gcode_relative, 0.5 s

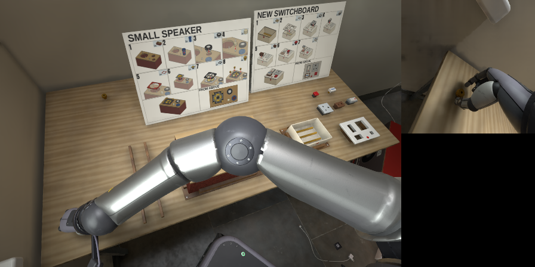R 576 138 27, 0 0 -100, 87 50 0, 19, tips 13 17 105, 13 61 105, 6 36 62, -8 34 55. Base. Camera 338 49 630, 23 -47 -85, -82 -56 9

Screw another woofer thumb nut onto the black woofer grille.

G91 G1 X-0.3 Y-0.6 Z-2.7
